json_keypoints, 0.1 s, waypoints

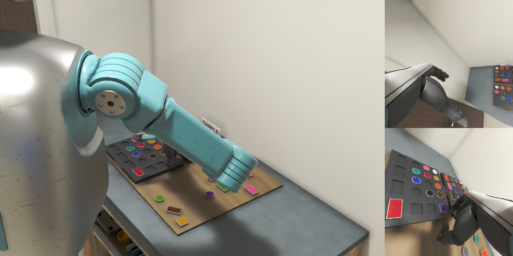R 427 -291 54, 0 -5 -100, 100 -8 1, 18, tips 18 24 107, 17 70 108, 6 44 73. L 473 -8 598, 0 0 -100, -100 0 0, 96, tips 15 12 123, 21 -106 124, 4 -106 125. Base. Camera -668 -440 830, 86 7 -51, 10 -99 3
{"right": {"points": [427.1, -284.8, 174.0, 408.7, -289.7, 54.1, 446.0, -292.7, 54.3], "thumb": [17.5, 24.1, 106.8], "index": [16.9, 69.6, 108.0], "middle": [6.4, 43.7, 73.1]}, "left": {"points": [472.8, -8.4, 718.2, 414.7, -8.5, 598.3, 530.7, -8.5, 598.2], "thumb": [15.2, 12.0, 123.1], "index": [21.2, -105.7, 124.2], "middle": [4.1, -106.2, 125.3]}, "base": [0.0, 0.0, 0.000]}

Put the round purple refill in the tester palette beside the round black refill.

{"right": {"points": [375.3, -345.8, 171.7, 357.2, -354.8, 51.9, 394.2, -357.7, 52.3], "thumb": [17.4, 24.9, 106.9], "index": [17.0, 70.1, 108.0], "middle": [6.4, 43.3, 74.6]}, "left": {"points": [472.8, -8.3, 718.0, 414.8, -8.4, 598.0, 530.8, -8.2, 598.0]}, "base": [-0.3, -0.3, 0.001]}
